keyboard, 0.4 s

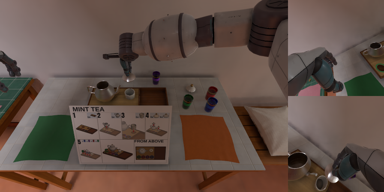R -95 511 631, 0 100 2, -13 -2 99, 3, tips 22 45 152, 30 65 153, 5 72 154. L -537 380 421, 1 100 -1, 13 -1 -99, 70, tips 22 -13 154, 30 -103 154, 6 -103 154. Base. Head 0 49. Camera 723, 0 75 66, 100 0 0

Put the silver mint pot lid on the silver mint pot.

R> a96 r11 s20 q1 x3
